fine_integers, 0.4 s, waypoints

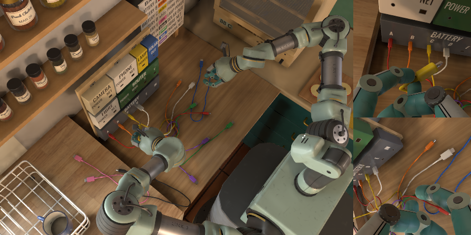R 521 -238 188, 58 28 -77, -69 -33 -64, 21, tips 0 28 102, 12 7 147, -12 7 147. L 556 111 178, 73 -10 -67, 40 -74 54, 14, tips 0 -28 101, 8 0 145, -9 -1 144. Base. Camera 148 435 1333, 27 -36 -89, -77 -64 2
52145,-23819,18788,-21209,13355,-4854,2103,0,2848,10233,1185,674,14662,-1172,659,14655,55646,11133,17830,24247,8679,10072,1398,0,-2818,10090,816,-30,14455,-853,-130,14448,0,0,0

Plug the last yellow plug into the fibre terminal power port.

52139,-23849,18777,-21206,13354,-4847,2138,0,2767,10078,1171,678,14665,-1240,593,14661,60132,14578,19116,23103,15100,12800,1263,0,-2812,10094,-797,-56,13607,662,230,13609,-5,-1,1
